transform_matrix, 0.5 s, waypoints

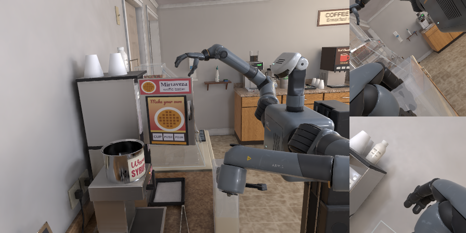R 492 -422 589, 61 12 -78, 77 12 62, 70, tips 16 3 124, 27 90 125, 6 91 125, -16 90 121. L 338 195 215, -1 -39 -92, 0 92 -39, 1, tips 15 -34 124, 24 -51 123, 6 -52 123, -13 -53 122. Camera 459 979 712, 7 -96 -27, -100 -5 -6
right matrix: -0.169 0.774 0.610 0.492 0.986 0.124 0.115 -0.422 0.013 0.621 -0.784 0.589; gripper: 0.070; thumb: 0.016 0.003 0.124; index: 0.027 0.090 0.125; middle: 0.006 0.091 0.125; ring: -0.016 0.090 0.121
left matrix: -1.000 0.002 -0.013 0.338 0.007 0.921 -0.390 0.195 0.011 -0.390 -0.921 0.215; gripper: 0.001; thumb: 0.015 -0.034 0.124; index: 0.024 -0.051 0.123; middle: 0.006 -0.052 0.123; ring: -0.013 -0.053 0.122

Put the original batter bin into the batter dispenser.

right matrix: -0.169 0.773 0.612 0.491 0.986 0.124 0.115 -0.422 0.013 0.623 -0.782 0.590; thumb: 0.017 0.004 0.124; index: 0.028 0.089 0.125
left matrix: -1.000 0.003 -0.010 0.337 0.007 0.896 -0.445 0.185 0.008 -0.445 -0.896 0.247; gripper: 0.000; thumb: 0.023 -0.072 0.105; index: 0.023 -0.038 0.117; middle: 0.006 -0.046 0.119; ring: -0.012 -0.043 0.118
